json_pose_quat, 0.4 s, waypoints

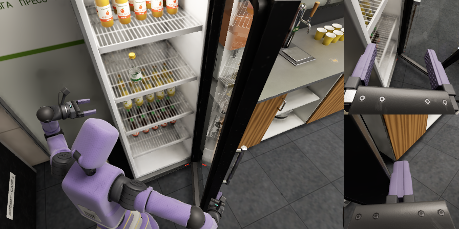R 286 -485 53, 96 -3 -29, -3 -100 0, 0. L 296 180 449, 79 -54 -30, -57 -82 -2, 68. Camera -157 -414 1148, 60 25 -76, 38 -93 -1
{"right": {"position": [0.286, -0.485, 0.053], "rotation": [0.011, 0.804, -0.012, 0.594], "gripper": 0.000}, "left": {"position": [0.296, 0.180, 0.449], "rotation": [0.166, 0.769, -0.247, 0.566], "gripper": 0.068}}

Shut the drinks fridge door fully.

{"right": {"position": [0.255, -0.390, 0.054], "rotation": [-0.067, 0.789, 0.088, 0.604]}, "left": {"rotation": [0.167, 0.769, -0.247, 0.566]}}
